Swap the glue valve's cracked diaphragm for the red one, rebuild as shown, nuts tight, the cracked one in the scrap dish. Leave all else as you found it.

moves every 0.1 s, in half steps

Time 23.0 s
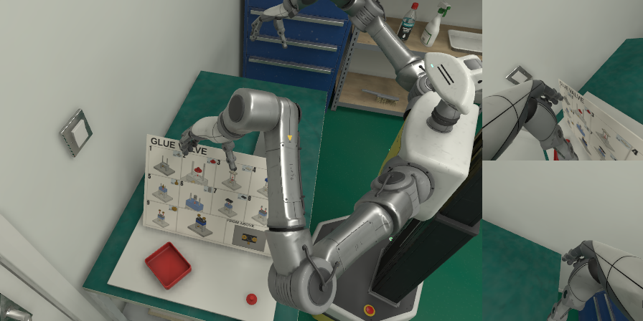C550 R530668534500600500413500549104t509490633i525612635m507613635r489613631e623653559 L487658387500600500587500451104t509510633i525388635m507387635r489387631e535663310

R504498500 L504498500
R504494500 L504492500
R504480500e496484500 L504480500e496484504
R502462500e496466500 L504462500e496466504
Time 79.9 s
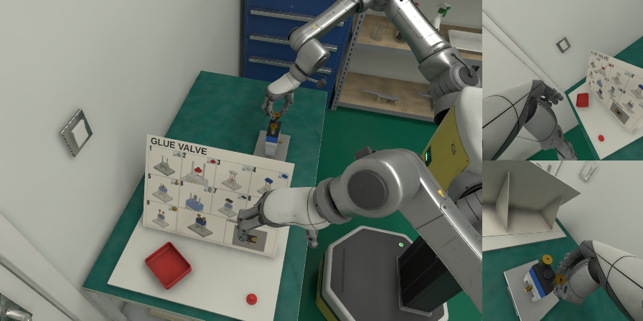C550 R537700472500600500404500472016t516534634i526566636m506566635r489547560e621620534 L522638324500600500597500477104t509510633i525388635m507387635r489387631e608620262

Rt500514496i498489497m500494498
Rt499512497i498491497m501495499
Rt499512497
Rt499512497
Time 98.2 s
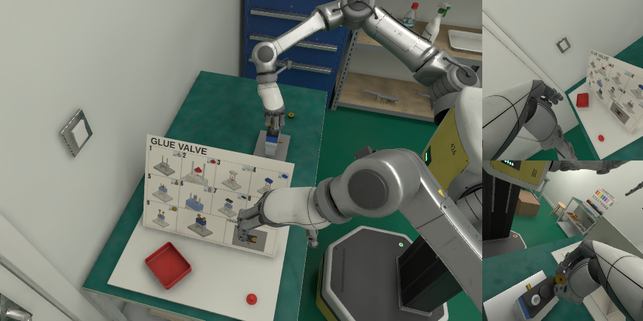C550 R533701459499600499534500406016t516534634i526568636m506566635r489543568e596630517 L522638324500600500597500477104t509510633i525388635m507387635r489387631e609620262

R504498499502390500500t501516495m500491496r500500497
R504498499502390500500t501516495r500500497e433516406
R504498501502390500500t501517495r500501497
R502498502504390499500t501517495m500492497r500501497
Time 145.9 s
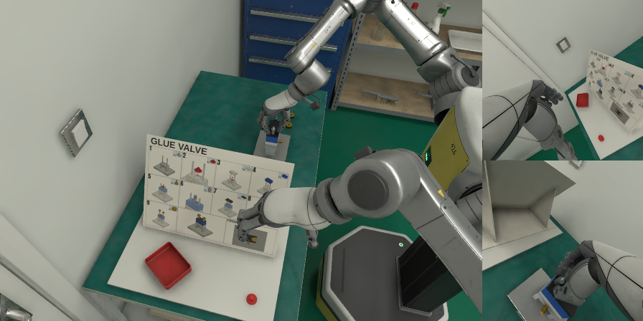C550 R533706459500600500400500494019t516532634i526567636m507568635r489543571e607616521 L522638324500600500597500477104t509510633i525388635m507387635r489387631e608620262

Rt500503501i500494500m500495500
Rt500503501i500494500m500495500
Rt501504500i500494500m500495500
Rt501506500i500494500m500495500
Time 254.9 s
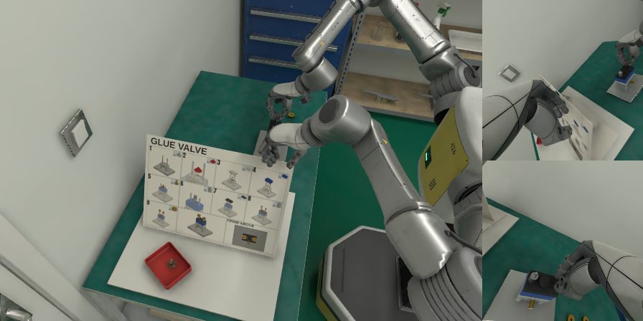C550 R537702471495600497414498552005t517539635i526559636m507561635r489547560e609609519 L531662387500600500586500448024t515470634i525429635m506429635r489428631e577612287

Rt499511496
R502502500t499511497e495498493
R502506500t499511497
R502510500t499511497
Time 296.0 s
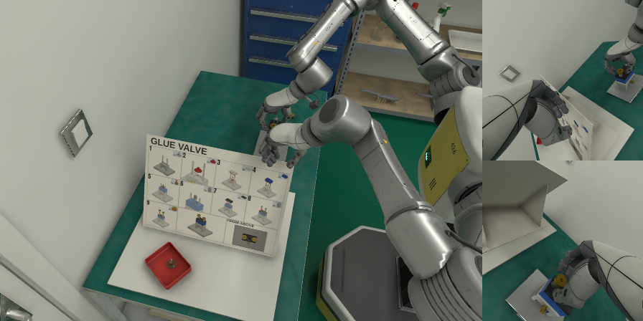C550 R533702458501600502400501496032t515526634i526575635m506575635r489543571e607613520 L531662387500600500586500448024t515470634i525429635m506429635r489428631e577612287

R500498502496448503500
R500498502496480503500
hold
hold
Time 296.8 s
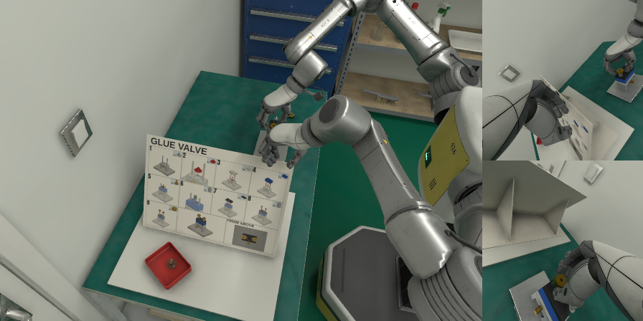C550 R533702459500600500404500473026t515529634i526571635m507572635r489543571e611617526 L531662387500600500586500448024t515470634i525429635m506429635r489428631e577612287

R502498500500502500500t500503500i500495500m500495500
R502498500500504500500i500495500m500495500
R502498500500506500500t500499500i500495500m500495500
R502498500500516500500i499500500m500495500
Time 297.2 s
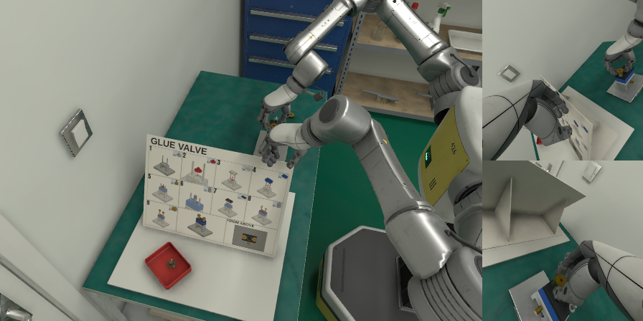C550 R533702459500600500403500476020t515530634i526566636m507566635r489543571e610617525 L531662387500600500586500448024t515470634i525429635m506429635r489428631e577612287

R504498499500534500500t500501500i499499500m500499500e485478472
R504500499500566500500t501509498i499496498m500498498r500500499
R504498497502592500500t501516496i499491497m499494496r500500497
R502498500502606500500t502519495i498489497m499490496e440468411
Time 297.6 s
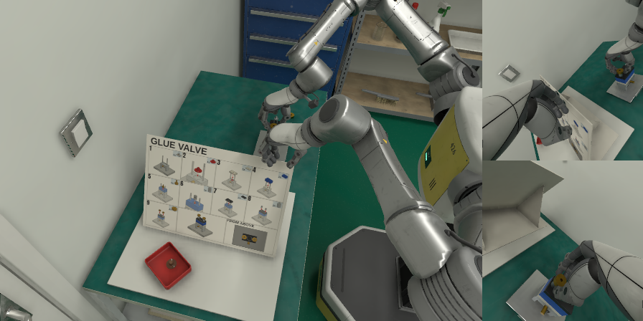C550 R533702459500600499401501517018t515531634i526565635m507566635r489543570e605611517 L531662387500600499586500448024t515470634i525429635m506429635r489428631e578612287

R502498500502610500500t501517495r500500497
R502496500502610500500t501517495r500500497
R504498499504610499500t501518495m500493497r500500497
R504498497504610499500t501518495r500500497e441516415
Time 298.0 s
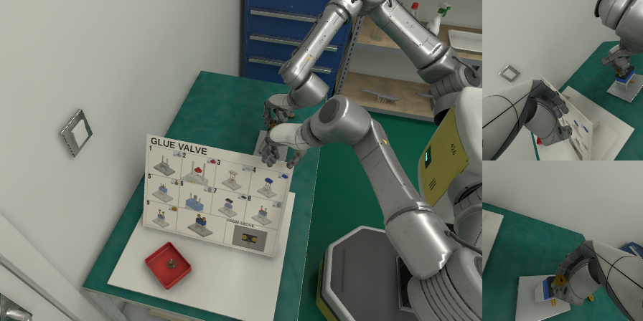C550 R533702459500600499442501581017t515531634i526564636m506564635r489543566e594609499 L531662387500600500586500448024t515470634i525429635m506429635r489428631e577612287

R502498498502610500500t501518495r500501497
R502498498502610500500t501518495r500501497
R502498500500610498500t501517495r500501497
R502498500500610498500t501517495r500501498e463548462
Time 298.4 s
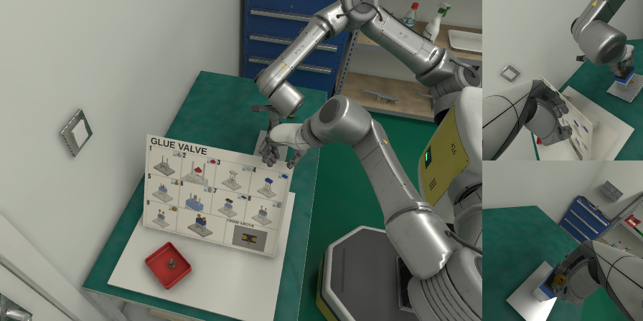C550 R533702459500600500516500599016t516532634i526565636m506565635r489544562e585615487 L531662386500600500586500448024t515470634i525429635m506429635r489428631e577612287

R502498500500610500500t500517495i498490496r500501498
R500498498500610500500t500517495r500501499
R500498500498608500500t500517495r500502499
R500498500498608500500t500516495
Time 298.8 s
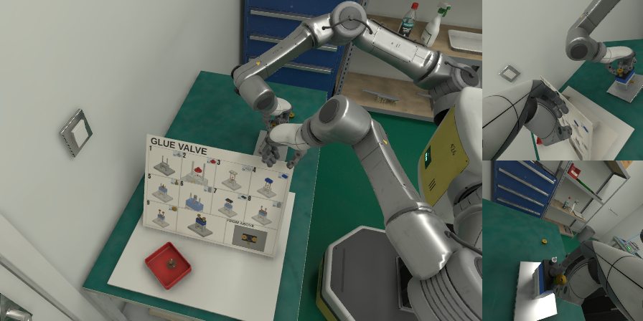C550 R533702458500600500581500559016t516533634i526566636m506565635r489546560e580625485 L531662386500600500586500448024t515470634i525429635m506429635r489428631e578612287

R500498500498610500500t500516495m500491496
R500498500498610500500t500515495e503538540
R500498502498610500500t500515495
R500498502498610500500t499515495
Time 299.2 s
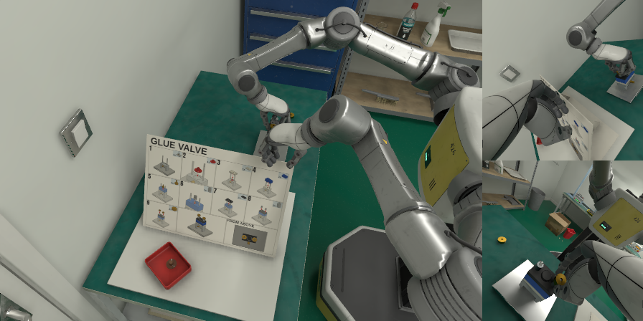C550 R533702458500600501599500486016t516533634i526566636m507565635r489547560e580632493 L531662387500600500586500448024t515470634i525429635m506429635r489428631e578612287

R500498502498610500500t499515495e533508572
R500498502496610501500t499516495
R500498502496610503500t499516495m500492497
R500498502498612502500t499516495
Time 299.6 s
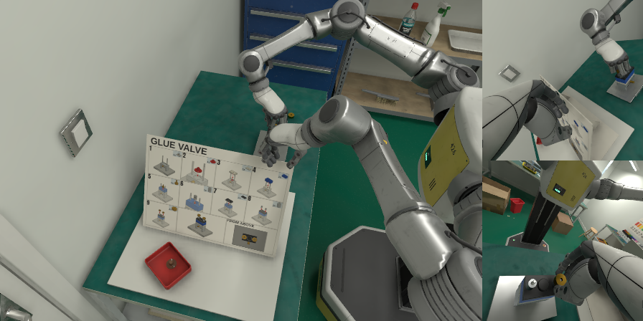C550 R533702458500600501561501421016t516533634i526566636m507565635r489547560e589631509 L531662387500600500586500448024t515470634i525429635m506429635r489428631e578612287

R500498500498612502500t499516495
R500498500496612503500t499516495e572466565
R500498502496600503500t499516495
R500498502496562503500t499517495m500493497
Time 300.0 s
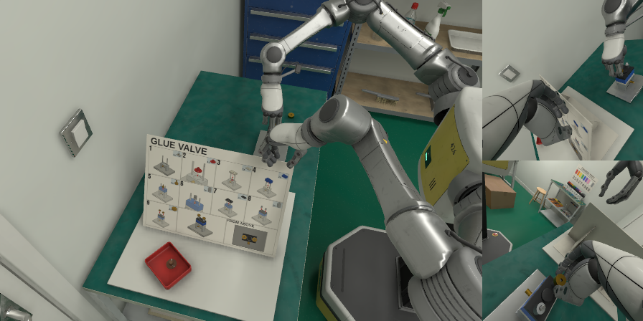C550 R533702458501600501489501401017t516532634i526565635m507565635r489547560e603624522 L531662387500600500586500448024t515470634i525429635m506429635r489428631e578612287

R500496500498524502500t499517495
R500498500t499517495
Rt499517495
Rt499512497i499493498m500495498
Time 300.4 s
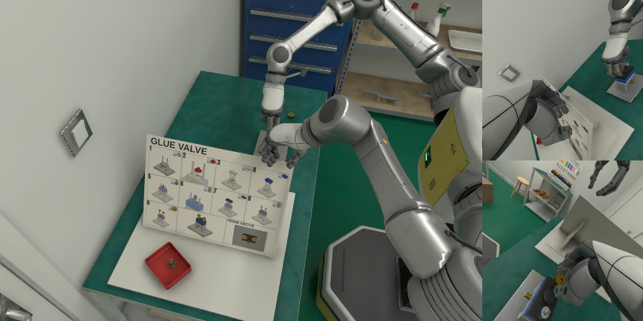C550 R533702458500600500479500402017t516532634i526565635m507565635r489547560e605623523 L531662387500600500586500448024t515470634i525429635m506429635r489428631e577612287

R502498500498498500500t500503499i500498499m500499499
R502498500500494500500t500499500i500501500m500501500
R502498502500486500500
R502498500500470500500t500499500i499501500m500501500
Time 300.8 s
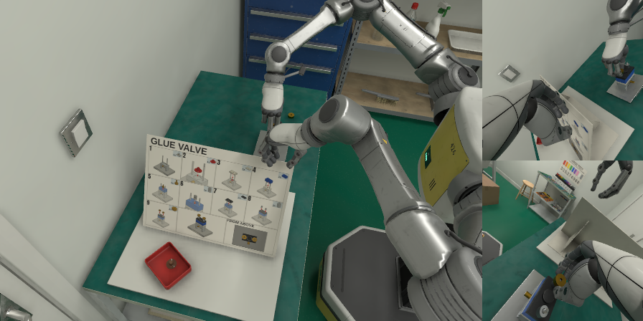C550 R533702459500600500486500401020t515530634i526567636m507566635r489547560e604623523 L531662387500600500586500448024t515470634i525429635m506429635r489428631e578612287

R502498500500436500500i499501500
R502498500500408500500t499497500i500503500m500503500
R502500500500394500500t499494500i500508500m500509500r500498504
R502500498502390500500t499495500i500508499m500508500r500499505e423530416
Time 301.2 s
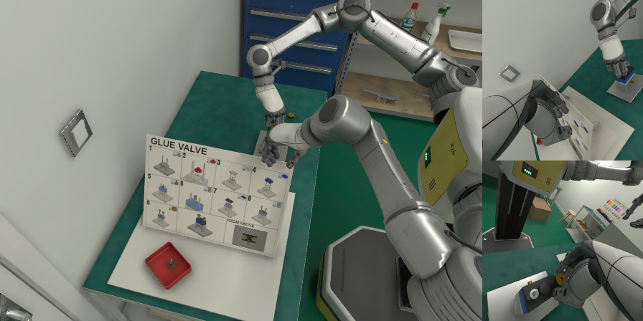C550 R533702459499600499548500412030t515526634i526573636m507572635r489546562e594630516 L531662387500600499586500448024t515470634i525429635m506429635r489428631e578612287

R502498498502388500500t500498500m500505500r500499506
R504496497502390500500t500501500i500501500r500499506
R504498499502390500500
R502498500504390499500r500498504e458496410
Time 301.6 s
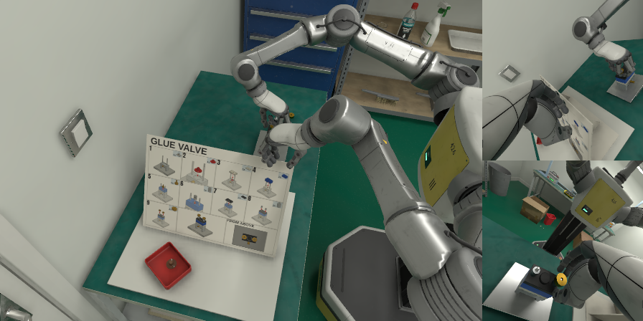C550 R533702459499600498596500472033t515526634i526576635m507575635r489545569e583633500 L531662387500600500586500448024t515470634i525429635m506429635r489428631e578612287

R502496500504390499500
R504496497504390499500r500499502
R504496499504390499500
R504498501502390502500
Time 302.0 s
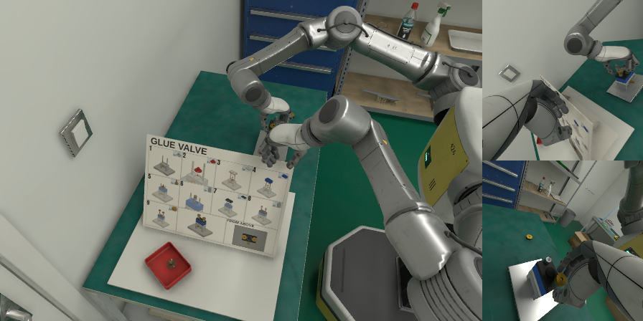C550 R533702458500600499588500548033t515526634i526575635m507575635r489543571e579629487 L531662386500600500586500448024t515470634i525429635m506429635r489428631e578612287

R502498502502390502500e510452474
R502496502502390502500
R502496502502390502500
R502496502502390502500
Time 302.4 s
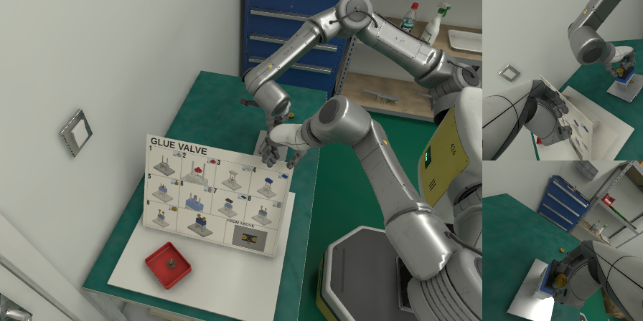C550 R533702458500600499529501596033t515526634i526575635m507575635r489543571e583618486 L531662386500600500586500448024t515470634i525429635m506429635r489428631e578612287

R502496502500390500500
R504496501500390500500e537460540
R504496501500390502500
R504496501500390502500
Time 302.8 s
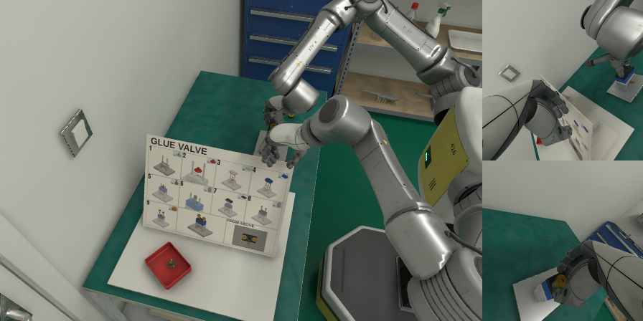C550 R533702458500600500453500588033t515526634i526575635m507575635r489543571e590610494 L531662386500600500586500448024t515470634i525429635m506429635r489428631e577612287

R504498501498390502500
R502498502498390500500e558500587
R504498501498390500500
R504496501498390502500
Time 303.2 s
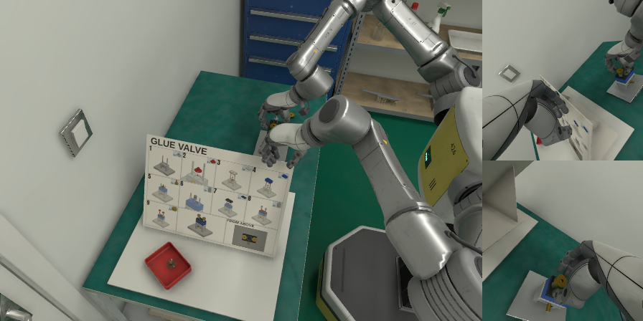C550 R533702458501600501405501530033t515526634i526575635m507575635r489543571e601609510 L531662387500600500586500448024t515470634i525429635m506429635r489428631e578612287

R504498501498398502500
R505500503496406501500
R502498502496434501500e529534548
R500496502496468503500
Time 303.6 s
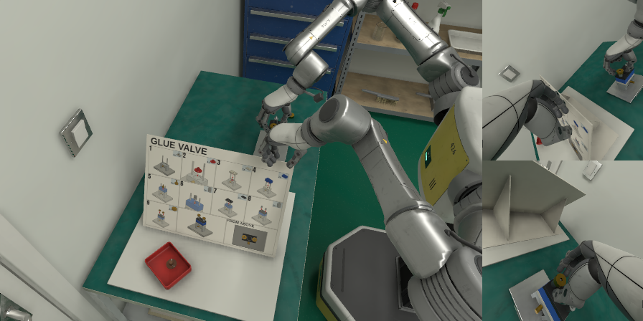C550 R533702459500600501403500474033t515526634i526575635m507575635r489543571e610616524 L531662387500600500586500448024t515470634i525429635m506429635r489428631e578612287

hold
R502498498
Ri500499500m500499500
Rt501504500i500496500m500496500
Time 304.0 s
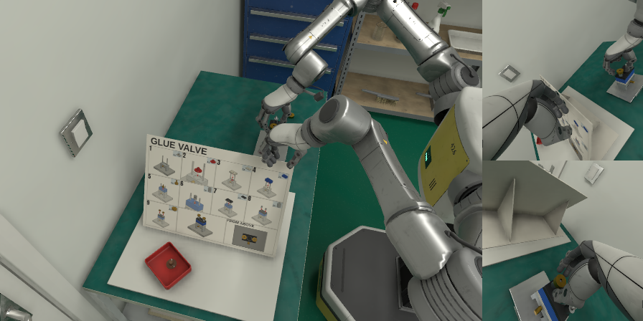C550 R533702458500600500404500473032t515526634i526575635m507575635r489543571e611617525 L531662387500600500586500448024t515470634i525429635m506429635r489428631e577612287

Ri500495500m500495500
Rt501504500i500495500m500495500
Rt501503500i500495500m500495500
Rt501503500i500495500m500495500
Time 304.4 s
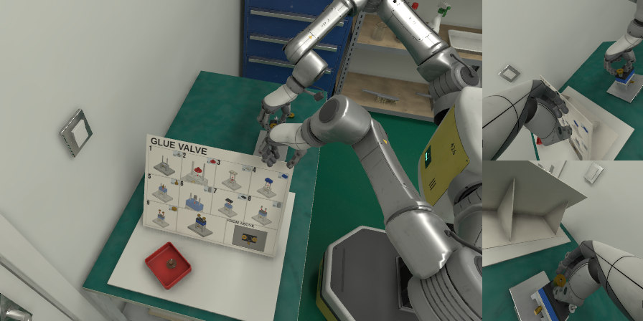C550 R533702459500600500404500473022t515530634i526568635m507568635r489543571e611617525 L531662387500600500586500448024t515470634i525429635m506429635r489428631e577612287

R502498500500502500500t500501500i500495500m500495500
Rt500498500i500499500m500495500
Rt500503499i499498499m500499499
Rt501515496i498493497m499495497r500500498
Rt502525493i498488496m499490495r500500497
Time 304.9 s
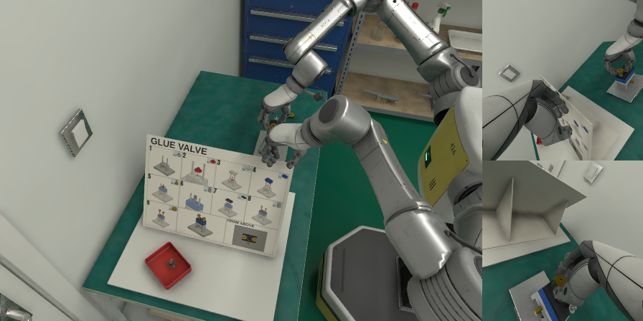C550 R533702459500600500403500474018t515531634i525566635m507565635r489543571e611617525 L531662387500600500586500448024t515470634i525429635m506429635r489428631e577612287

Rt503528490i498486495m499487494r500500497
Rt502527490r500500497
Rt502527490i497485495r500500497
Rt502526491r500500497
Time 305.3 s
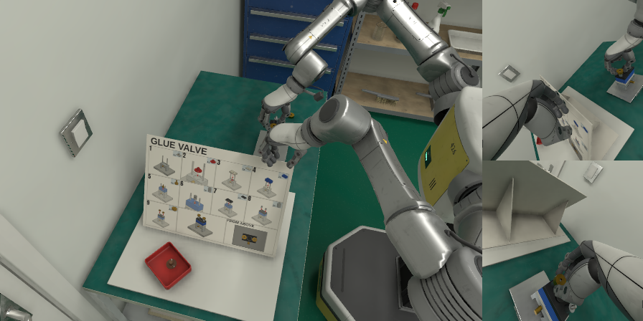C550 R533702459500600500404500474016t516533634i526566635m507564635r489543566e611617525 L531662387500600500586500448024t515470634i525429635m506429635r489428631e577612287

Rt502526491r500500497
Rt502527490r500501497
Rt502527490r500501497
R502498500500502500500t502527490r500501497
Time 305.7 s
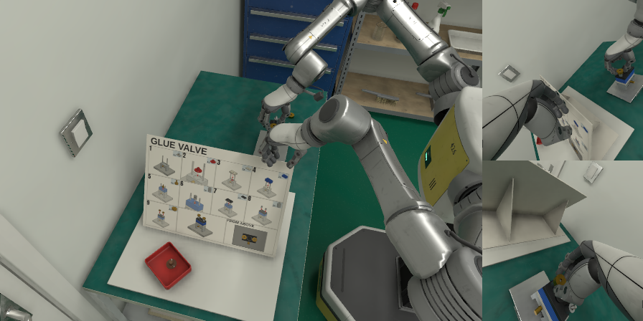C550 R533702459500600500404500474016t516533634i525566635m507564634r489544563e611617525 L531662387500600500586500448024t515470634i525429635m506429635r489428631e577612287

R502498500500504500500t502527490r500501498
R502498500500506500500t501527490
R502498500500514500500t501527490r500502499
R502498498500528500500t501527490
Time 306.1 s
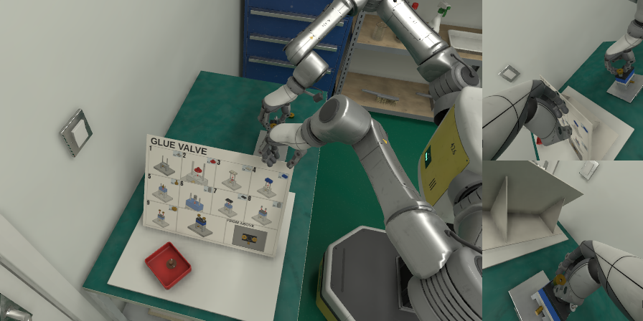C550 R533702459500600500402500481016t516533634i525566635m507564634r489546561e610616524 L531662387500600500586500448024t515470634i525429635m506429635r489428631e577612287

R502498498500556500500t501527490
R502498498502584500500t501527490m500489495
R502498498502600502500t501527490
R502498498502606502500t501527490e440474409
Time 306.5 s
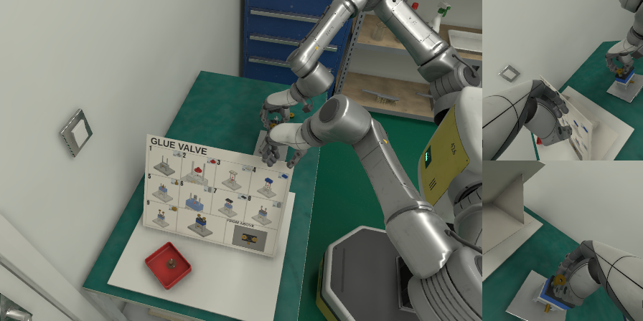C550 R533702459500600499408500539016t516532634i525565635m507564635r489547560e603610514 L531662387500600500586500448024t515470634i525429635m506429635r489428631e577612287

R502498498502606500500t501527490
R502498498502604500500t501527490i498486495
R502498498502604500500t501527490
R502498498502604500500t500527490
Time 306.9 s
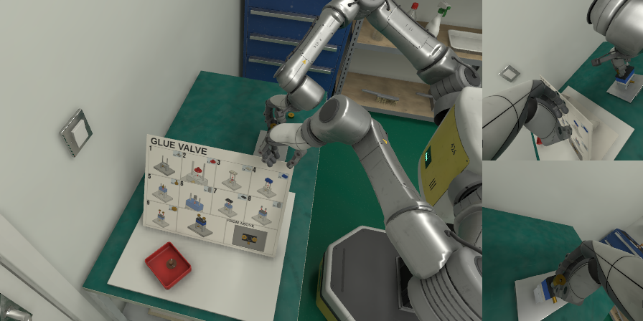C550 R533702459499600499458500591016t516532634i526565635m508564635r489547560e592609497 L531662387500600500586500448024t515470634i525429635m506429635r489428631e577612287

R500498498502606498500t500527490e452528431
R500498498502606498500t500527490
R500498498500604500500t500528490
R500498498500604500500t500527490m498488495
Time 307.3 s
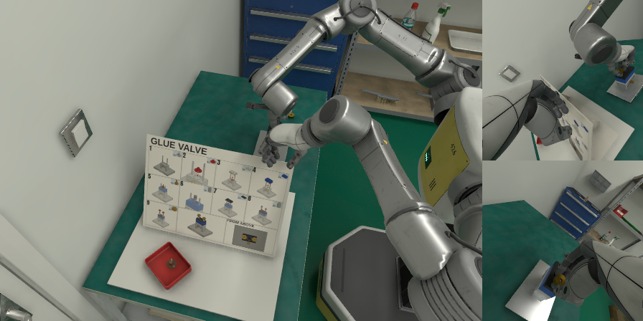C550 R533702459499600500530500595017t516532634i526565635m508566635r489547560e584616486 L531662386500600500586500448024t515470634i525429635m506429635r489428631e577612287

R500498498500606500500t500527490
R504498497500606500500t500526490m498484493
R508498497498604500500t500525491i498489496m499482492
R506498497498604500500t500525491e488546514
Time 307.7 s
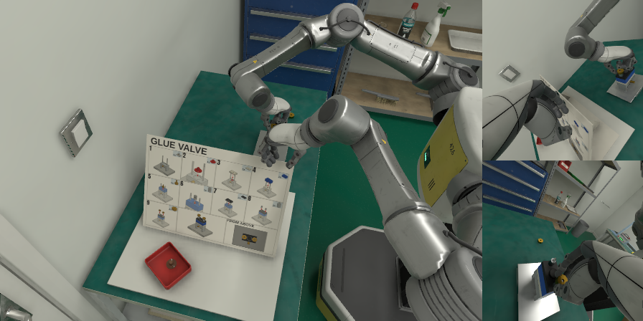C550 R532702459499600501587500550013t516535633i526561634m507568636r489547560e580626486 L530662387500600500586500448024t515470634i525429635m506429635r489428631e578612287

R504496499500496500500t500526490m499480491
Rt499525490m498478490
Rt499525490i498495498
Rt499525490m500479491
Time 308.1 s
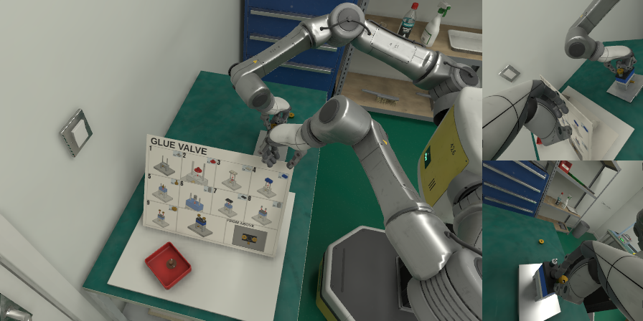C550 R532702460499600502581500558012t516536633i525559634m505568636r489547560e580625485 L531662386500600500586500448024t515470634i525429635m506429635r489428631e578612287

R507496495t499525491
Rt499525491m500480491
R504498499500500500500t499525491m499481492
Rt498525490m499480491
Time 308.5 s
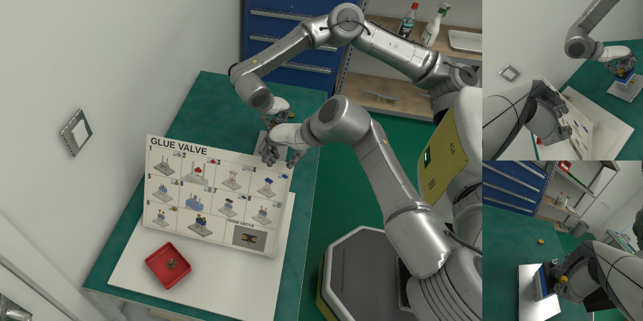C550 R532702460499600502582499558012t516536634i525559634m506568637r489547560e579625485 L531662387500600500586500448024t515470634i525429635m506429635r489428631e578612287

Rt498525490i499494498m499479490
Rt498525490
Rt498525490m500478490
R504498501500500500500t497525490i499495498
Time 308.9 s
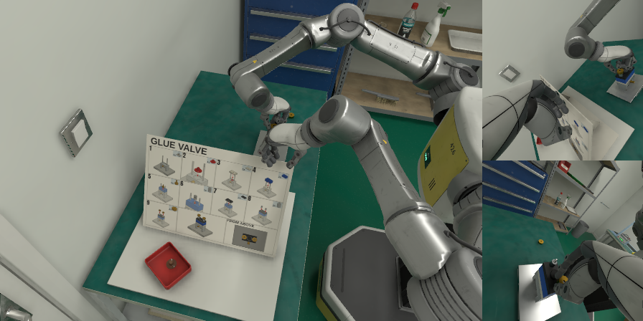C550 R532702460499600502582499558011t516536634i525558634m507568637r489547560e579625485 L531662387500600500586500448024t515470634i525429635m506429635r489428631e578612287

Rt497525490
Rt497525490m498482492
Rt497526490i499497499m496478489
Rt497525490
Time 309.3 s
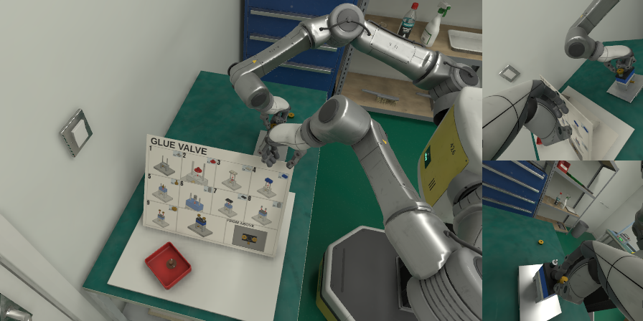C550 R532702460499600503582499557011t516536634i524557633m508568637r489547560e579625485 L531662387500600500586500448024t515470634i525429635m506429635r489428631e578612287

Rt497525490i500499500m497477489
Rt497521493m498482492
R505498495498496500500t499508498i500499500m500493498
R508496490496492501500t500499500i499500500m503500500
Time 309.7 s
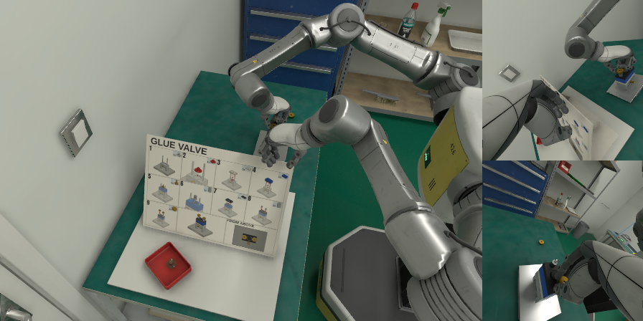C550 R532702460499600502581499559012t516535634i525557634m506569637r489547560e579625485 L531662387500600500586500448024t515470634i525429635m506429635r489428631e578612287

R509496492496484501500i500501500m502501500
R507498493498472500500
R507498495500442500500t500500499i500501499m501500499
R507498495502412498500t500499499i499502499m501502499
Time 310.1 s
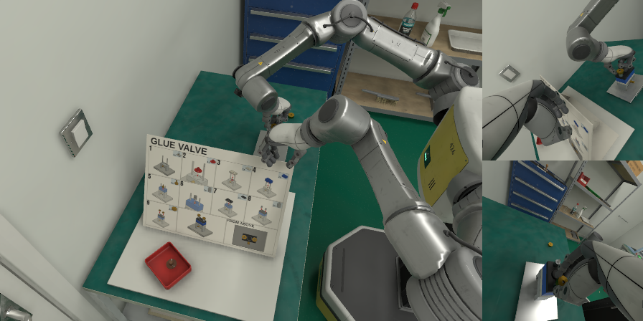C550 R532702459499600501560500580018t515531634i525561634m508570637r489547560e581622485 L531662387500600500586500448024t515470634i525429635m506429635r489428631e578612287

R506498497502396498500t499496500i500508500m500506499r500499503
R506498499502392498500t499493500i500514500r500498506e527456518
R504496501500390500500t499492500i500514500r500497507
R503496504500392500500t499497500i500509501m499500499r500498507
